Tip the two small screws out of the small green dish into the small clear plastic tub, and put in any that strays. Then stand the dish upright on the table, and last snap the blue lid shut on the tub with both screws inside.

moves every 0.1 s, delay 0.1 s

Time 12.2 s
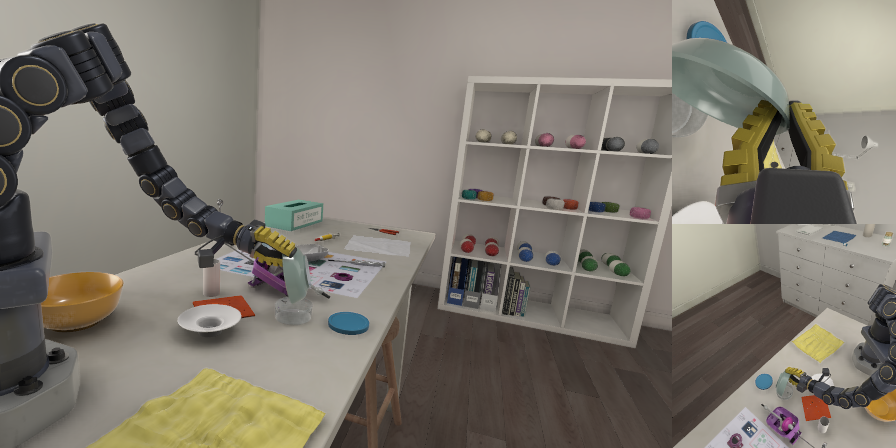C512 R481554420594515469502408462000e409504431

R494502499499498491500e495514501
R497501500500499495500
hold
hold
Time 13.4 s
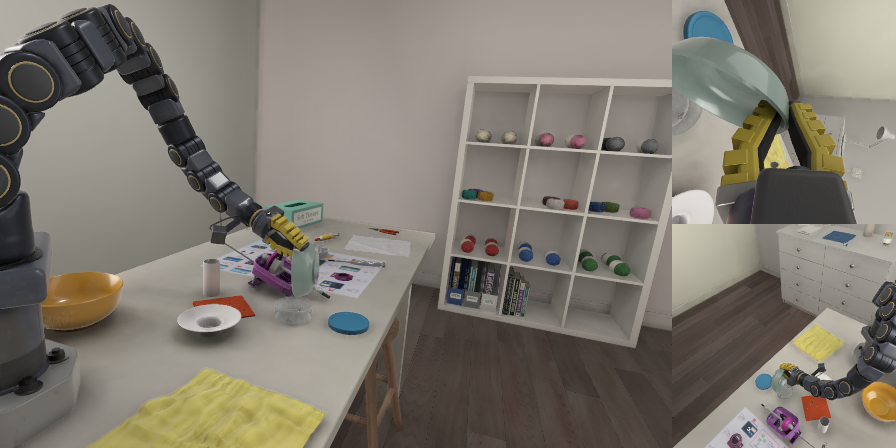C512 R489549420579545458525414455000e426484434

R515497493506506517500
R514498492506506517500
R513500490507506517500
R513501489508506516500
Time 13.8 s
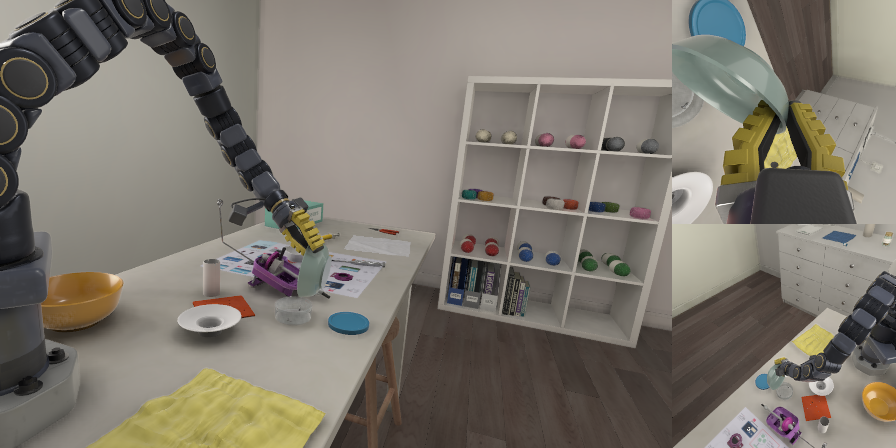C512 R495549416559567456541427445000e444472427

R513502489508506516500
R512503488508506516500
R511504487509506516500
R509505485509506516500
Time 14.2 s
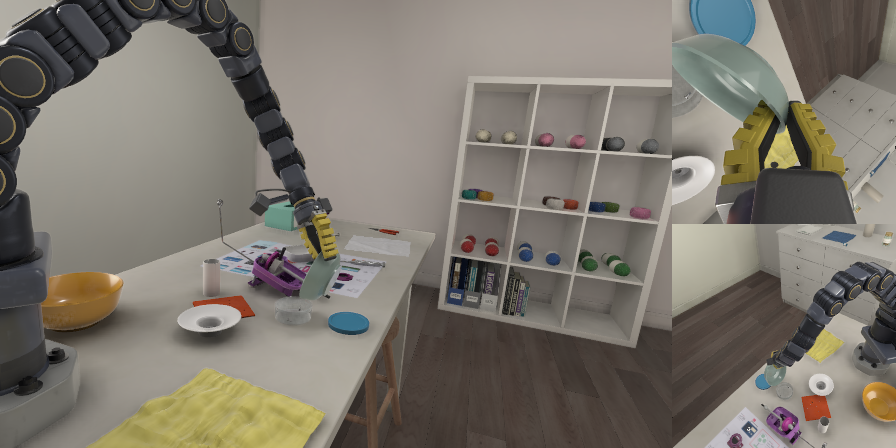C512 R501550411536584460551446433000e462467415

R508507484509506516500
R508508483509506516500
R507509482509506515500
R505510482510506515500
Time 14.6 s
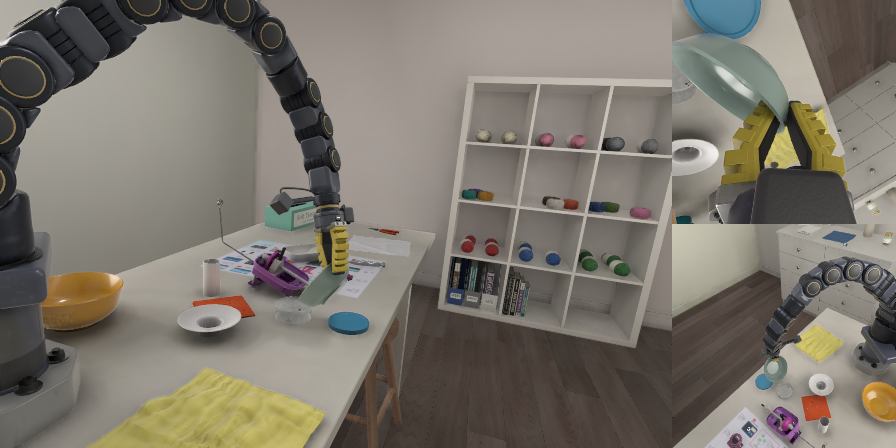C512 R504554404511595469555469423000e476468400

R505510481510505515500
R503512480510504516500
R502513480510504516500
R500514479510504516500
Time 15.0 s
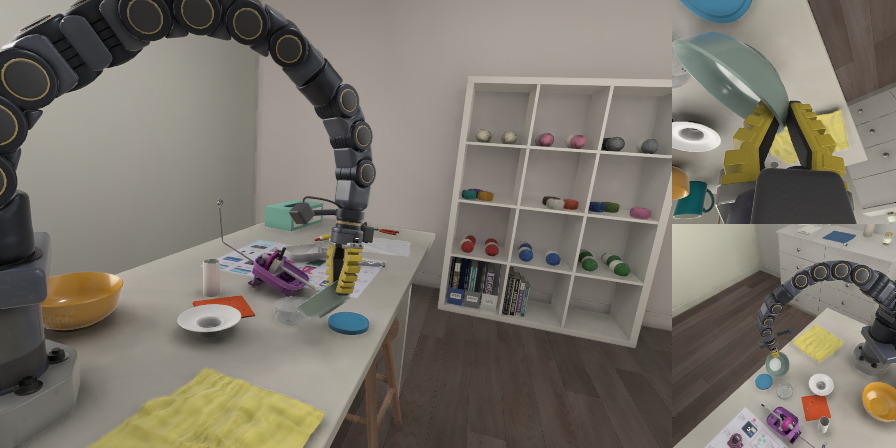C512 R506559396485597483554494416000e484475388

R500514478511504515500
R498516477511503515500
R497517477511503515500
R497517477512502515500
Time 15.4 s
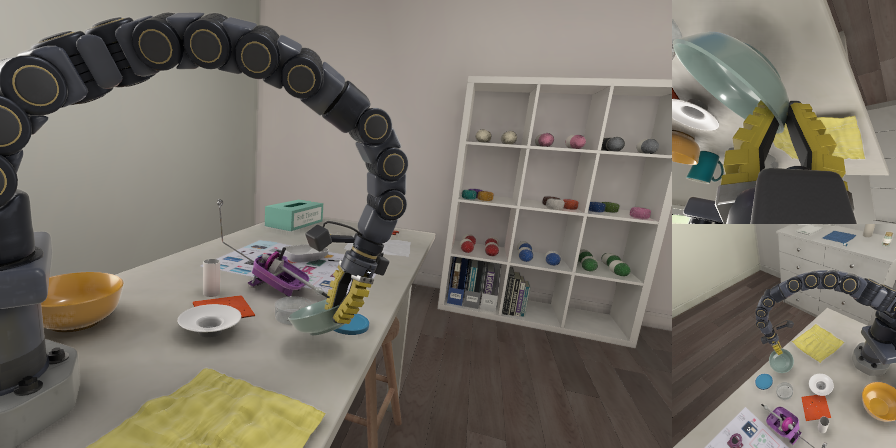C512 R506566386462592499547519414000e491485380

R495517476512502516500
R494518475511501516500
R494517477511501514500
R493516480510501512500e515529476
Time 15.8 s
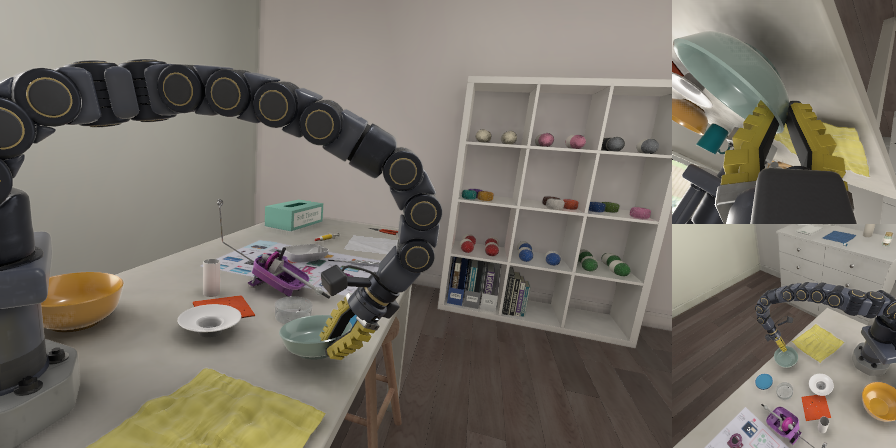C512 R504573375442580514538542418000e498501372

R495514487506500508500e512519481
R498510494503500503500e507511490
R499505498501500501500e503505496
R500502500
